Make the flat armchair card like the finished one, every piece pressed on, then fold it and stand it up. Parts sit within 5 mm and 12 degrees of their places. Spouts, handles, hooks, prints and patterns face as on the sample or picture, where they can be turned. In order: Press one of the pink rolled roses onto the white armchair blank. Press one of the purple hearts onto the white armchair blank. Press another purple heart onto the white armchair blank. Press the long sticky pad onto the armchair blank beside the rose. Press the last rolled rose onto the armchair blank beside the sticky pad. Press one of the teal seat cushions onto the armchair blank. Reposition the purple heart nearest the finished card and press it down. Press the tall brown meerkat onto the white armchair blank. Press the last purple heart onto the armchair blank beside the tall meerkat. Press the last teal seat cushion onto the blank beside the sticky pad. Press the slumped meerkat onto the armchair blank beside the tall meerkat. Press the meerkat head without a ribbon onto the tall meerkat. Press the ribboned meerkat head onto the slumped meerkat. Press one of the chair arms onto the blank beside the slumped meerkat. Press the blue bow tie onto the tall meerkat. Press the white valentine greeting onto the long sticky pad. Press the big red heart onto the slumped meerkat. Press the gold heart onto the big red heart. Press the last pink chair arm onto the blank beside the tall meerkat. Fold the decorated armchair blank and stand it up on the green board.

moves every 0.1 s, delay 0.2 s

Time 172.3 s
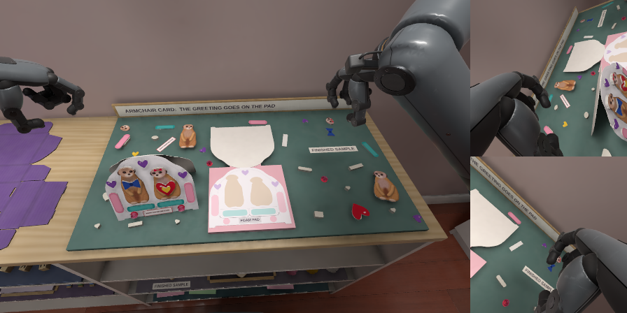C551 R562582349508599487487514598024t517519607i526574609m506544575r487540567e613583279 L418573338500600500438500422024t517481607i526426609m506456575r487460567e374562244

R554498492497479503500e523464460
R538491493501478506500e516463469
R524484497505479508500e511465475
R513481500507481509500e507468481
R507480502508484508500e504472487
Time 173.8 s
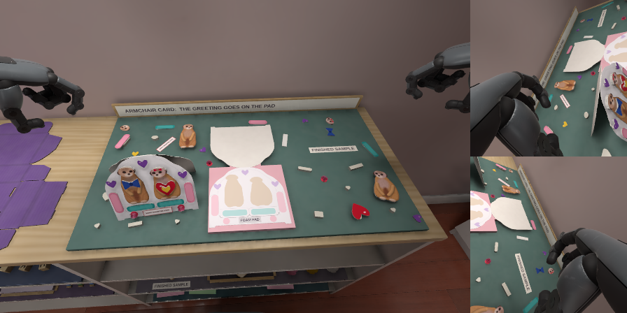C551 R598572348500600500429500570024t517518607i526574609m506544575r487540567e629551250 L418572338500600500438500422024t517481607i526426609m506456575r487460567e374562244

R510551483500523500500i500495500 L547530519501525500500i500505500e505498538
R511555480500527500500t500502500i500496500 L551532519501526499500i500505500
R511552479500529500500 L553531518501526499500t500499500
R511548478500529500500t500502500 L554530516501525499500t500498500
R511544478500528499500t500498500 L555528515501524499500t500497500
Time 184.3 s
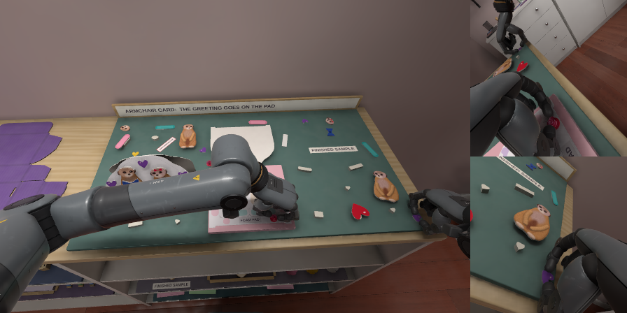C551 R616637317500600500511500599006t517530607i525560609m506544566r487541559e614579203 L525632318500600500400500505004t517469608i525442609m506455565r487458558e417596294

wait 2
Lt500498499i500502499
Lt499500500i500501500
Lt500501500i500499500
Lt500502500i500498500
Lt500503500i500497500
Lt500502500i500496500m500500501r500500501
Lt500499500i500496500m500501505r500501504
Lt500499500i500498499m500500506r500502506
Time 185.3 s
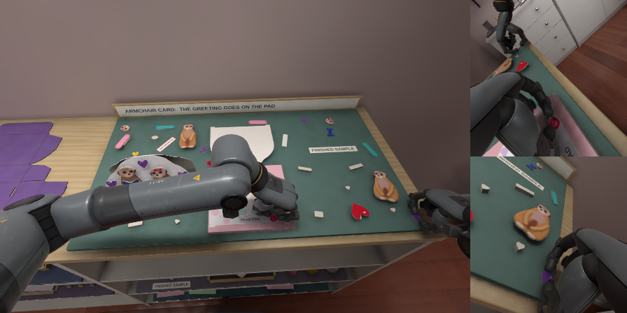C551 R616637317500600500511500599005t517530607i525560609m506544566r487541559e614579203 L525633318500600500400500505006t517471608i525440610m506455565r487458558e417596294

Lm500500506r500501506
Lt500499500m500500505r500501504
Lr500500503
hold
hold
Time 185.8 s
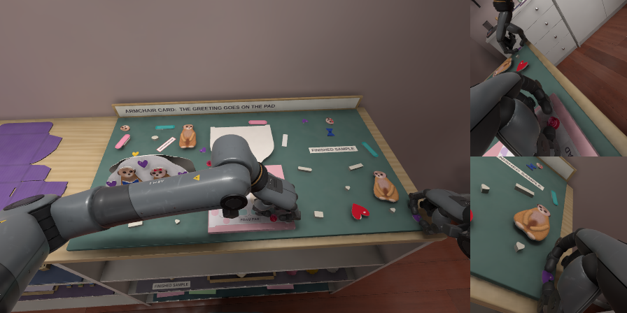C551 R616637317500600500511500599005t517530607i525560609m506544566r487541559e614579203 L525633318500600500400500505007t517471608i525437609m506456573r487460565e417596294

L500492500
L498486500
L490490502501500504500
L483497505501500507500
L487502504500500505500
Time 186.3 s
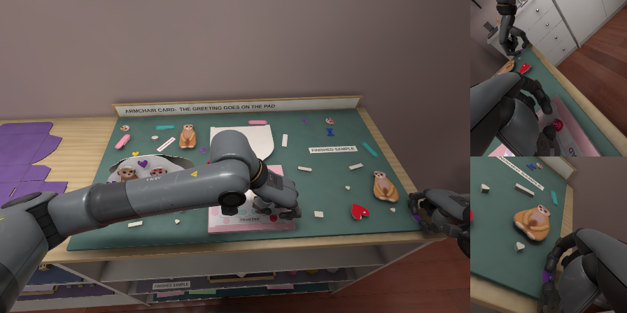C551 R615637317500600500511500599005t517530607i525560609m506544566r487541559e614579203 L524629318499600500400499505007t517470608i525437609m506456574r487460567e416595295

L496505501
L500507500
L500507500
L500504500
hold
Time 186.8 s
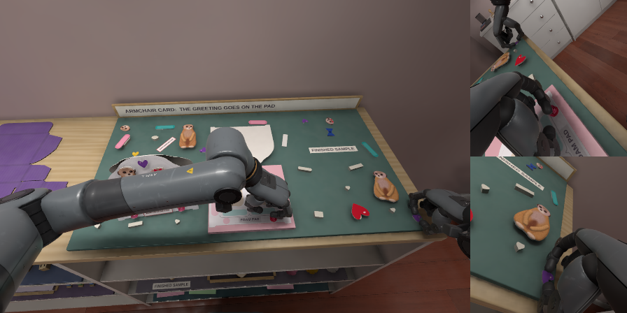C551 R615637317500600500511500599005t517530607i525560609m506544566r487541559e614579203 L519631319493600501400493505007t517470608i525437609m506456574r487460567e415593296

hold
L501502500
L501504500
hold
Li500499501
L499502500
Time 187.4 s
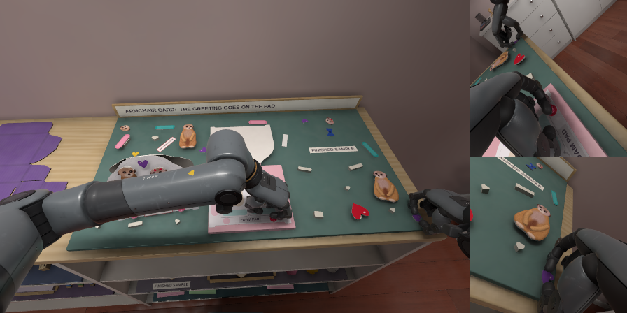C551 R616637317500600500511500599005t517530607i525560609m506544566r487541559e614579203 L519632319494600501400494505006t517470608i525438608m506456574r487460567e415594295

hold
Li500498502
L499503500
L499504500
hold
Li500498503
hold
Li500497503
R500501500 L499503500t500503500i501494503
R500496500t502503499i500496497r500501499 L499498500t500504500i501491503
R498490501500499500500 L497492503i501491503
R488480504500491500500 L488485516i501493501
R475473507500481500500 L477480531500502501500i500500499
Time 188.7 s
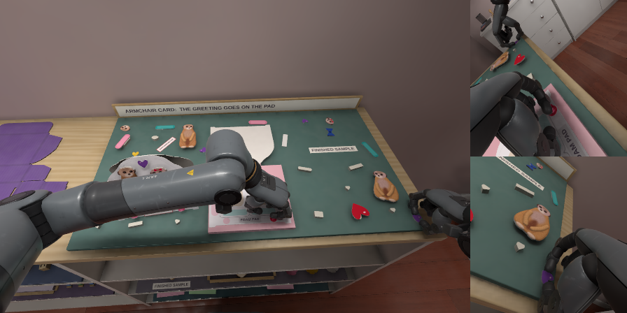C551 R615636317500600500511500599005t517530607i525560609m506544566r487541558e614579203 L519632319494600501400494505009t517472608i526435610m506456574r487460567e415594295

R463478511500474500500t500505499 L469486539502511500500i500503498
R457489513500470500500 L466495542504521498500i500504498
R456496513500468500500 L468500542504527496500
R456499513500468501500 L470501540504530495500
R457500513500468501500 L471501538504531495500
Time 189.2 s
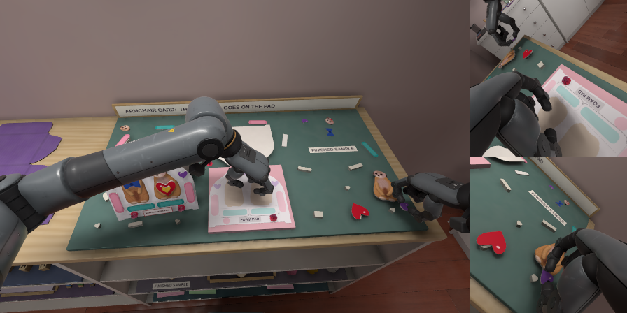C551 R601627321500600500475500597005t517530608i525559608m506544565r487542558e621570210 L507624335495600505402494521013t517474608i526432609m506456574r487460567e410585298

R456500512500468501500 L471501537503531495500
R456500513500468501500 L470501538503531494500
R457500513500468500500 L469502540503531494500
R460499512500470500500e501511546 L470505539501530494500
R461499512500472501500e495527543 L472507537501529495500
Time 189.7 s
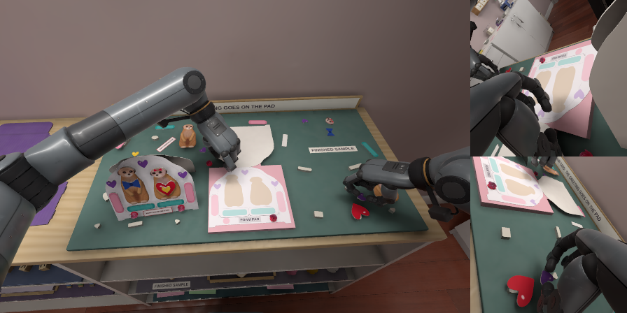C551 R576626327500600500424500565005t517530608i525560608m506544565r487542558e629563232 L491624356511599510429500571013t517474608i526433609m506456574r487460567e415579304

R460500512500471501500t501505498i499496500 L479511529501523496500
R458500512500469501500 L485516520500516498500
R456500512500468501500 L491514511500509500500
R455500512500468500500
R455501512500469500500
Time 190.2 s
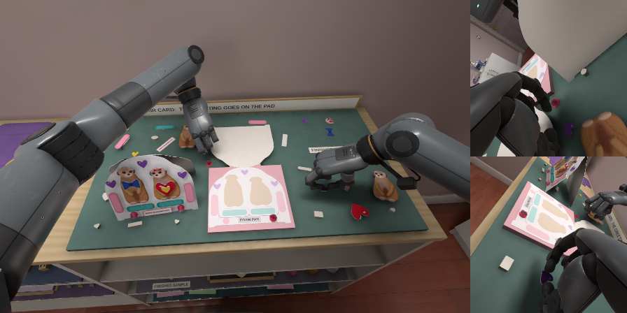C551 R554626334500600500401500513005t517530608i525560609m506544565r487542558e625575258 L478629373525597503468505595013t517474608i526433609m506456574r487460567e435572314

R455503512500469500500 L499500500501500500500
R464507510500474500500
R475511507500482500500
R487509503500490500500
R496504501
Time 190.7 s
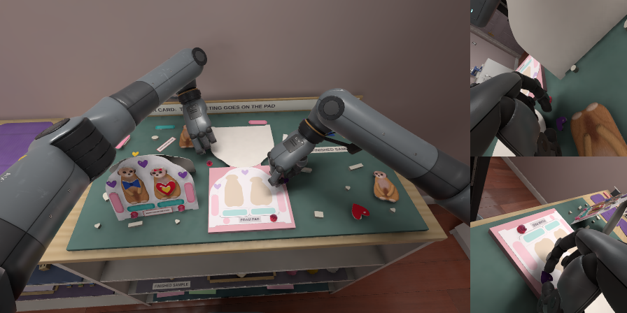C551 R531628340500600499410500456005t517530608i525559609m506544565r487542558e607585286 L477630374525597503471505596013t517474608i526433609m506456574r487460567e438571315

R500501500501500501500
L500500499
hold
hold
R499502500500496500500 L499502500
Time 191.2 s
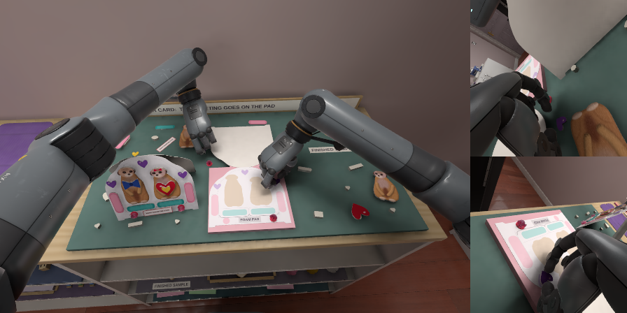C551 R527631341500600500415500448005t517530608i525559609m506544565r487542558e603587290 L477630374524597503471504596013t517474608i526433609m506456574r487460567e438571315

R498505500500490500500 L499505500500501500500
R497506500500490500500 L499507500
R498506500 L499508501
R500505500 L500508500
L501506499
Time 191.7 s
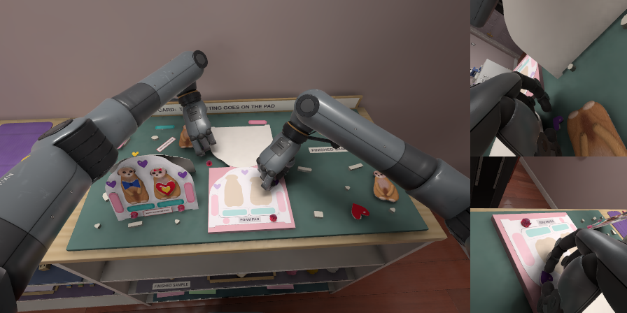C551 R526633341500600500420500440005t517530608i525559609m506544565r487542558e601587292 L477632374524597503472504596013t517474608i526433609m506456574r487460567e439572315

hold
hold
L500501501
hold
L500500500
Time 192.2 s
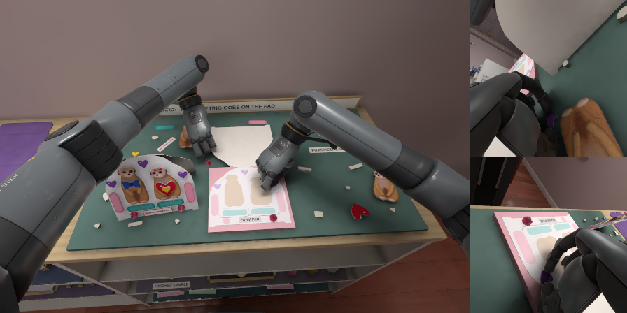C551 R526633341500600500421500439005t517530608i525559609m506544565r487542558e600587292 L477635374524597503472504596013t517474608i526433609m506456574r487460567e441572315

hold
Rt502504498i500497498 Li500501500
R501501500t501502499i500498499 Lt500497500i499505500
R501500500t500499500i500501500 L500501500
Lt500496500i500505500
